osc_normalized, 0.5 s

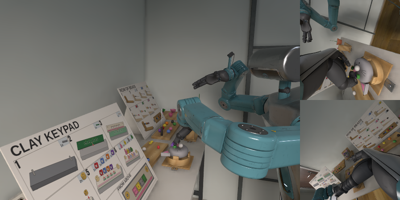R 478 -127 313, 30 95 -12, 86 -32 -39, 96, tips 15 -12 123, 21 106 124, 4 106 125. L 570 74 89, 49 -20 -85, 29 96 -7, 10, tips 17 -29 106, 18 -65 108, 6 -43 74. Camera 451 915 408, 27 -95 -18, -96 -27 0

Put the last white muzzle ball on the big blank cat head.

[0.000, 0.000, 0.000, 0.000, 0.000, 0.000, -1.00, 0.000, 0.000, 0.000, 0.000, 0.000, 0.000, 0.000, 0.000, 0.000, 0.458, -0.112, 0.007, 0.040, 0.001, 0.314, 0.80, 0.000, 0.000, 0.000, 0.000, 0.000, 0.000, 0.000, 0.000, 0.000]
